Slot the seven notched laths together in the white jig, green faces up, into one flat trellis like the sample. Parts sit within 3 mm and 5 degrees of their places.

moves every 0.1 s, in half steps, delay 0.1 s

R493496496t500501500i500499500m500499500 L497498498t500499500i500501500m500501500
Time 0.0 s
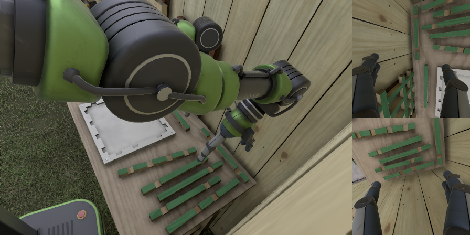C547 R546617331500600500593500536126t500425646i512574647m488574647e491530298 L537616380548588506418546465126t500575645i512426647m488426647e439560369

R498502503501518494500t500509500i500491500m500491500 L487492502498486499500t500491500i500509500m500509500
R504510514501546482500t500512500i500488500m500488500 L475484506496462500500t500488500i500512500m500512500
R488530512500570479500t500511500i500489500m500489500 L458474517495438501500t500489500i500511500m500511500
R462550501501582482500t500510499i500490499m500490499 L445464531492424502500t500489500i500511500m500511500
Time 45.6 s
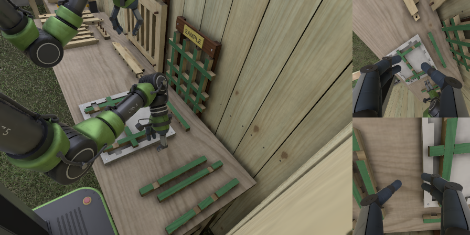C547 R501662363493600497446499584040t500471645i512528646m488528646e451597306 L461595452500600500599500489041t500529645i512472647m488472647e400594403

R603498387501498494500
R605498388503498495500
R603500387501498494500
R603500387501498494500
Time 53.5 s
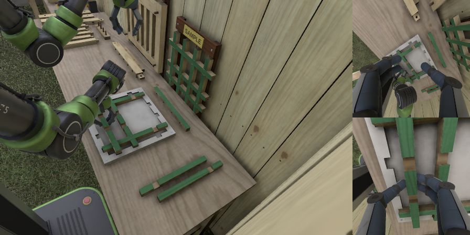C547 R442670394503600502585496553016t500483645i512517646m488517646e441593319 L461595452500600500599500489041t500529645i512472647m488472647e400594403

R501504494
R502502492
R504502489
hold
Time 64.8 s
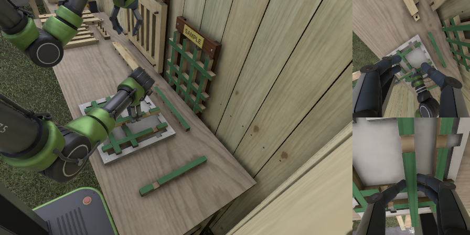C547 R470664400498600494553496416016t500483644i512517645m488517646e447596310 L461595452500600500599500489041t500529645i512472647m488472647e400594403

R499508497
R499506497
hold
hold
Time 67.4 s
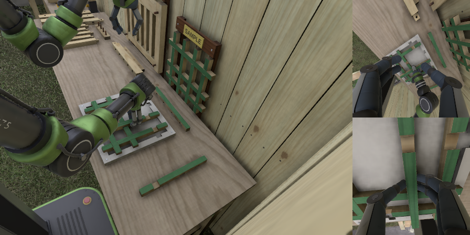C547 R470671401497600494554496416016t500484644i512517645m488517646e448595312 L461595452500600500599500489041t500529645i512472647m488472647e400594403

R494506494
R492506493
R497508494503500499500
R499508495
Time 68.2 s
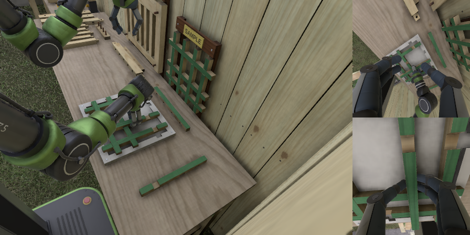C547 R470671401498600497554498416016t500484644i512517645m488517646e448596310 L461595452500600500599500489041t500529645i512472647m488472647e400594403

R500512496501500498500
R500508496
hold
hold
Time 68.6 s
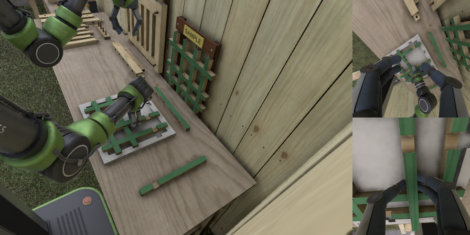C547 R470671401499600498554499416016t500484644i512517645m488517646e447596310 L461595452500600500599500489041t500529645i512472647m488472647e400594403

hold
R499506495
R498502496
R499500495
R500500493
R501502491
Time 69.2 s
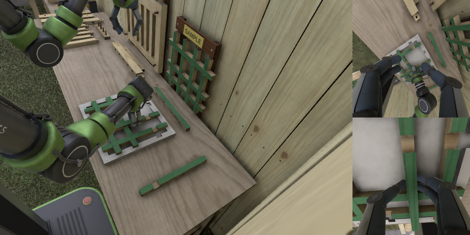C547 R470671401499600498554499416016t500483644i512517645m488516646e447596309 L461595452500600500599500489041t500529645i512472647m488472647e400594403

R501502491
hold
R498500499
R497502501
R495502504
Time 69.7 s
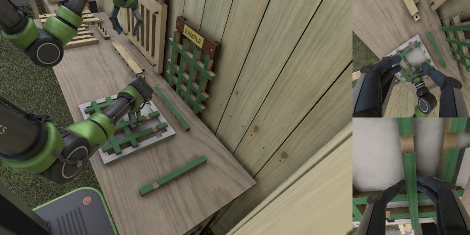C547 R470672400499600498554499416016t500483645i512516645m488516646e447596309 L461595452500600500599500489041t500529645i512472647m488472647e400594403

R496500502
R498498499
R500498496
hold
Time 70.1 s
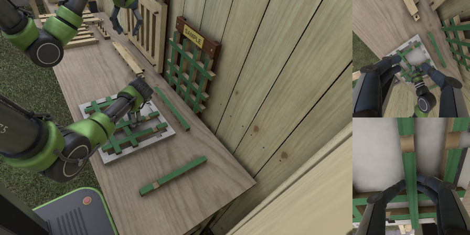C547 R470672401499600498554498416016t500483645i512516645m488516646e447596310 L461595452500600500599500489041t500529645i512472647m488472647e400594403

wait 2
R499500497
R498502499
R498504499
R498506499
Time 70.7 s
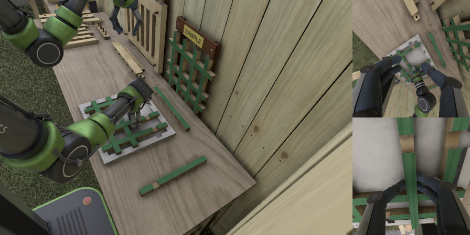C547 R470672400499600498554498416016t500483645i512516645m488516646e447596309 L461595452500600500599500489041t500529645i512472647m488472647e400594403

R499504497
R502500497
R505498496
hold
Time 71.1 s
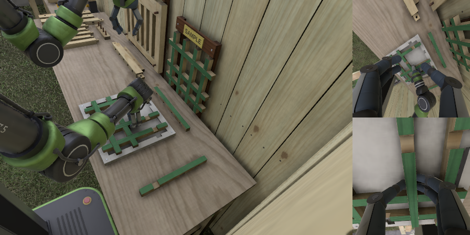C547 R470673401499600498554498416016t500483645i512516645m488516646e447596310 L461595452500600500599500489041t500529645i512472647m488472647e400594403

hold
hold
R501498498t500509497i500493498m500491497
R501496498t500499500i500499500m500499500 L499496497
Rt500499500i500501500m500501500
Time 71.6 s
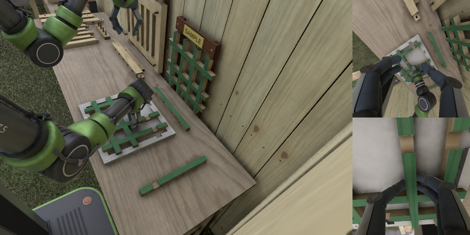C547 R470673400499600498554498416017t500483645i512516645m488516646e447596310 L461595452500600500599500489041t500529645i512472647m488472647e400594403

R501494498t500498500i500503500m500503500 L500496496
Rt500497500i500504500m500504500 L505506484500502500500
R499492497t500492500i500509501m500510500 L514520469500506500500
R499486497t500491500i500509501m500510500 L527546437500514500500
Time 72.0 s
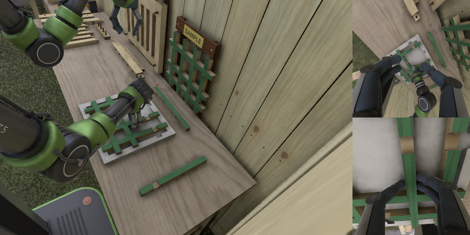C547 R471672401499600498554498416022t500479645i512519645m488519647e447596310 L461595452500600500599500489041t500529645i512472647m488472647e400594403

R498474492 L542568409500520500500
R499454474500504500500 L553588385500526500500
R498432448500508500500i500502500 L559598375500528500500
R499414411500512500500 L562604370501530498500
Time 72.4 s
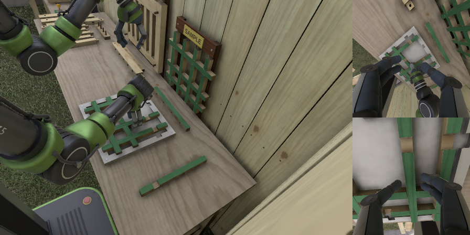C547 R471669399499600498554498416040t500471645i512527646m488528647e447597308 L468605439500600500598500479041t500529645i512472647m488472647e397597394

R496406380501516498500 L561602367501530498500
R495414354501520498500 L562594365499532497500
R493430341500524500500 L562582365498532499500
R494454336500524500500 L563560368498530499500
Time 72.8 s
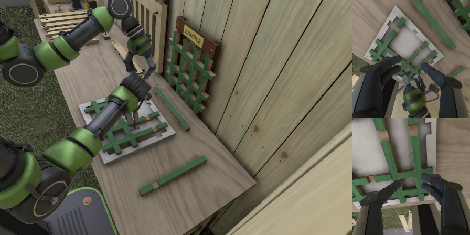C547 R470654382500600499546499411041t500470645i512528646m488529647e439601290 L478623416499600501592501461041t500529645i512472647m488472647e392599384

R495476335500524500500 L563540368498530499500
R496490336500524500500 L565530369499530497500
R495496337500524500500 L563534368499530497500
R492498347500524500500 L563550368498530499500
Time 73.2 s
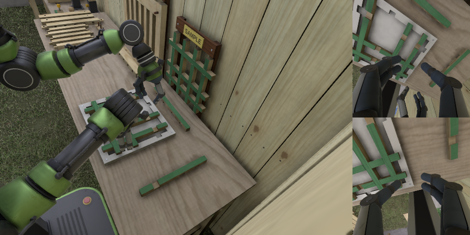C547 R470648354499600500533500406041t500470645i512528646m488529647e425600268 L489632394499600500584501445041t500529645i512472647m488472647e395599380

R494500360498522499500 L562568370498530499500
R494500392498516499500 L562582370498532499500
R497500426498510499500 L564588371499532497500
R497500461 L564590371498530499500
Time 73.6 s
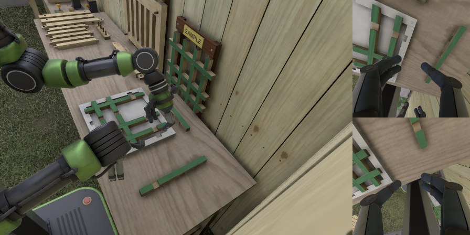C547 R469647328499600500520501402041t500470645i512528646m488529647e403592257 L502645368499600501571501429041t500529645i512472647m488472647e405597376

L562592374498530499500
L555588386498526499500
R498500499 L547578404499522497500
L530560437499514497500
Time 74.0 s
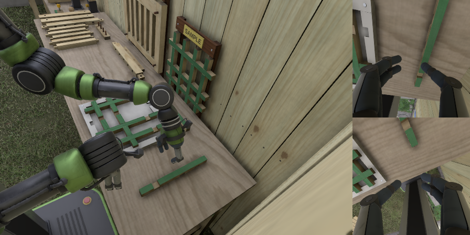C547 R469648325499600500519500402041t500470645i512528646m488529647e401592258 L511659349499600500559501419041t500529645i512472647m488472647e416593371

L517540463499508497500
L505520487
hold
L500500500498500499500
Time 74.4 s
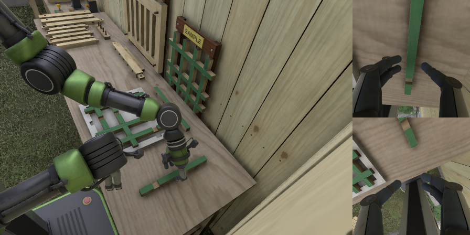C547 R469648324499600500519500402041t500470645i512528646m488529647e401592257 L515668340500600501553501415041t500529645i512472647m488472647e424588368

hold
hold
L497498501
hold
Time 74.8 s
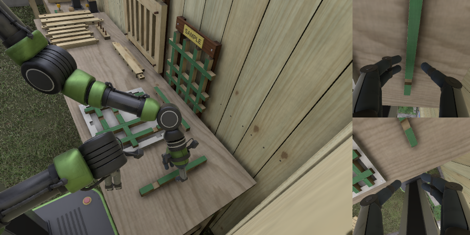C547 R469648325499600500519500402041t500470645i512528646m488529647e401592258 L515668340500600500553500415041t500529645i512472647m488472647e424588368

hold
R496498502
hold
R496500502
hold
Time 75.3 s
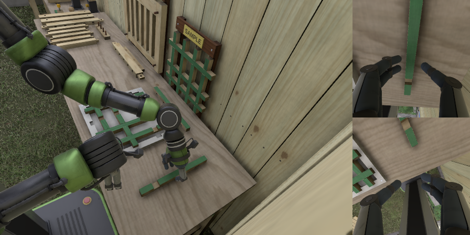C547 R468648325499600500519500402041t500470645i512528646m488529647e402592257 L515668340500600500553500415041t500529645i512472647m488472647e424588368

hold
hold
L499514502t500496500i500504500m500504500
L498530503t500488500i500512500m500512500
L498540503t500488500i500512500m500512500
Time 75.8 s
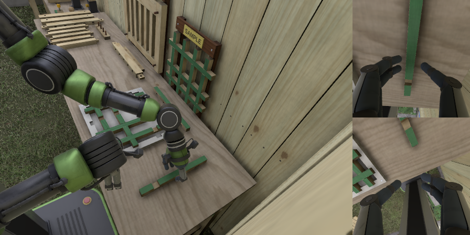C547 R468648325499600500519500402041t500470645i512528646m488529647e402592257 L515669341500600500553500415037t500527645i512473647m488473647e424588368

L499538502t500498499i500502499m500502499
L497524501t500491497i500507498m500507498
Lt500498500i500502500m500502500
Lt500490497i500508498m500508498
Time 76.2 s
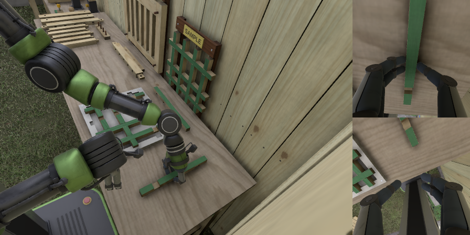C547 R468648325499600500519500402041t500470645i512528646m488529647e402592257 L515675341500600500553500415019t500518644i512482646m488482646e427586367

Lt500484494i500513496m500513496
L497502501t500480491i500517494m500517494
L497498501
L497490501
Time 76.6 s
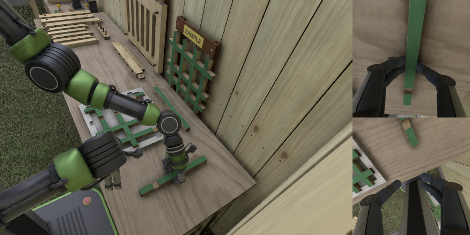C547 R468648325499600500519500402041t500470645i512528646m488529647e402592257 L515675341500600500553500415016t500516644i512483646m488483646e427586367

L496478502498502499500
L496456507498510499500
L490442513500522500500
L480438530506540501500
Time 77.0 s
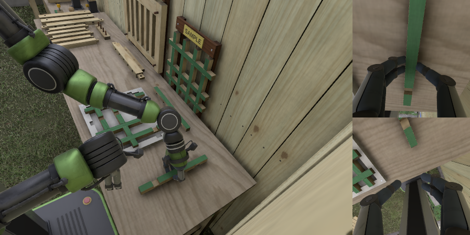C547 R468648325499600500519500402041t500470645i512528646m488529647e402592257 L515669342500600499549500413016t500516644i512483646m488483646e424588368

L465448549512558503500
L446464568522580501500
L434480582527596502500
L427490594529610498500
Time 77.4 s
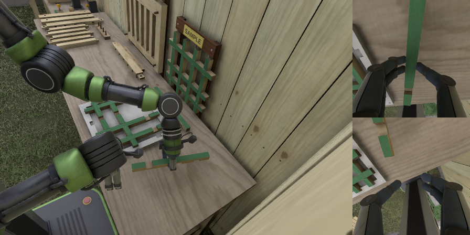C547 R468648325499600500519500402041t500470645i512528646m488529647e402592257 L509663350501600508516508402016t500516644i512483646m488483646e421590370

L425496600528618496500
L428500604526626492500
L430502605522628490500
L431502606519628488500
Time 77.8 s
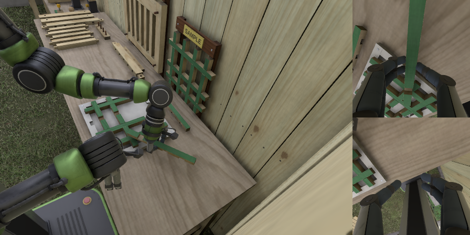C547 R468648325499600500519500402041t500470645i512528646m488529647e402592257 L496662370519596519443526422016t500516644i512483646m488483646e410595374

L432502604516628488500
L429502602512626488500
L426502598510624492500
L419500599511620502500
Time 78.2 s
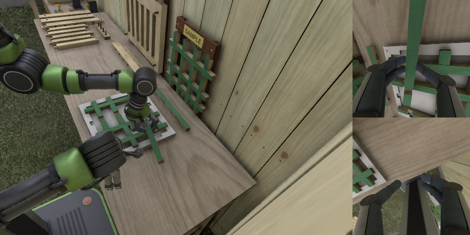C547 R468648325499600500519500402041t500470645i512528646m488529647e402592257 L487662385535594507410535474016t500516644i512483646m488483646e399598377

L413496597514616513500
R498498499 L409494597516608523500
L410496595517598531500
L420500590519588534500
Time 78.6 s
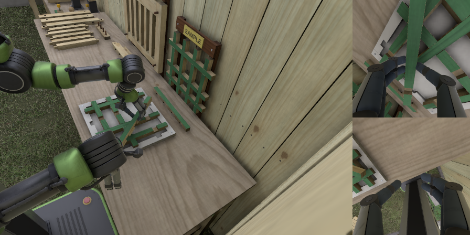C547 R468648325499600500519500402041t500470645i512528646m488529647e402592257 L473662402527596491412529538016t500516644i512483646m488483646e390600378

L430504580518580536500
L447510564516572532500
L464512546510562527500
L479514527506542517500
